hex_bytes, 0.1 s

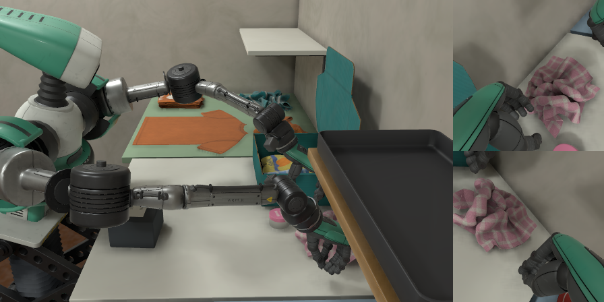R 204 575 733, 0 100 1, 94 0 35, 0, tips 12 44 122, 22 49 125, 4 51 126, -13 51 122, -28 52 110. L 202 531 943, 0 100 0, -98 0 22, 36, tips 14 -21 124, 21 -72 125, 4 -72 125, -12 -73 121, -28 -74 109. Base. Camera 1418, 0 40 92, 100 0 0

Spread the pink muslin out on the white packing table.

81780D7F18018007F2FFF7F67EF7FB80681E8017FF8138048008138008008138007FD8067FD7FF80081D9F4800800800800800800800800800800800800800800800800800800
